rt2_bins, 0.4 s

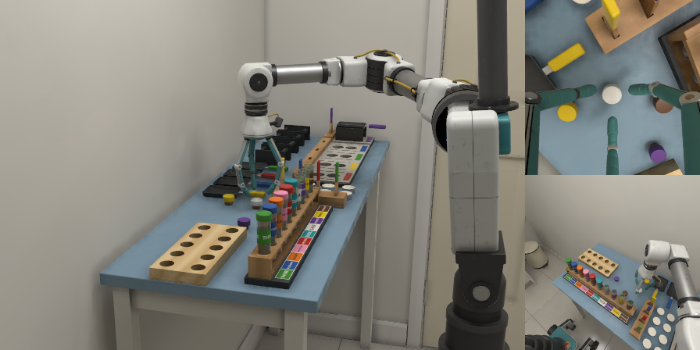R 563 -337 904, -1 0 -100, -48 88 0, 51, tips 0 -32 199, 28 16 199, -28 16 200. Base. Camera 96 1334 1467, 25 -92 -29, -97 -26 0

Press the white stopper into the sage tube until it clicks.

0 128 128 127 128 128 128 179 128 128 128 128 128 128 128 128 128 128 128 128
